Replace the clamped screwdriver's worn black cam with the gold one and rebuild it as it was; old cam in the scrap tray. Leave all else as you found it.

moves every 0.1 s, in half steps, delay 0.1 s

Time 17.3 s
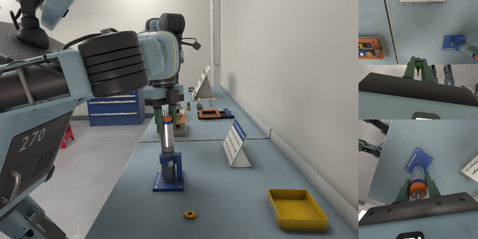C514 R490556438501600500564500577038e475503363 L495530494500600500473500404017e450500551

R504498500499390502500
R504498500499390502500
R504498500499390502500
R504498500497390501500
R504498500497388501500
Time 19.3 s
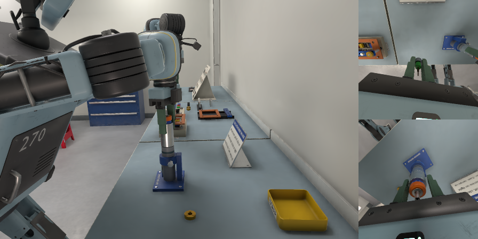C514 R490556438500600500548500588046e475504363 L495530494500600500474500404017e450500551

R500500500500608500500
R500500500501608498500
R500500500499608497500
R500500500498608499500e495478502
R500500500500608500500
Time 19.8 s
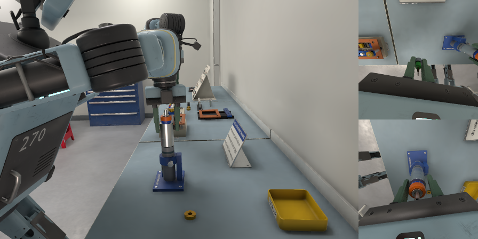C514 R490556438500600500600500505046e474501363 L495530494500600500474500404017e450500551

R500500500501608498500
R500500500501608498500
R500500500501608498500
R500500500500608500500
R500500500500606500500
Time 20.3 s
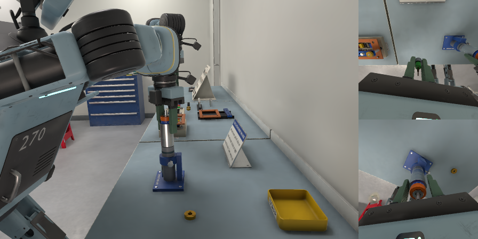C514 R490556438500600500557500418046e473496363 L495530494500600500473500404017e450500551

R500500500501608498500
R500500500499608497500e490472506
R500500500500582500500
R500500500500540500500
hold
